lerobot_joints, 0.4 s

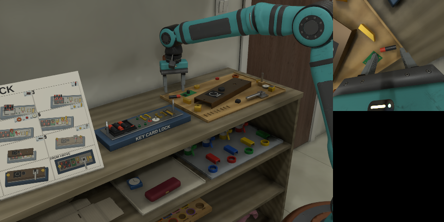R joints 3 16 89 0 74 42, 812 -37 50, 0 0 -100, 71 70 0, 62. Base. Camera 32 1051 592, 54 -72 -43, -81 -59 -4
{"j1.pos": 2.8, "j2.pos": 16.0, "j3.pos": 89.2, "j4.pos": 0.2, "j5.pos": 74.5, "j6.pos": 42.3, "grip.pos": 56, "forward.pos": 0.0, "left.pos": 0.0, "turn_left.pos": 0.0}

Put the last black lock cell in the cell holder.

{"j1.pos": 2.8, "j2.pos": 16.0, "j3.pos": 89.4, "j4.pos": 0.1, "j5.pos": 74.2, "j6.pos": 42.5, "grip.pos": 56, "forward.pos": 0.0, "left.pos": -0.2, "turn_left.pos": 0.0}
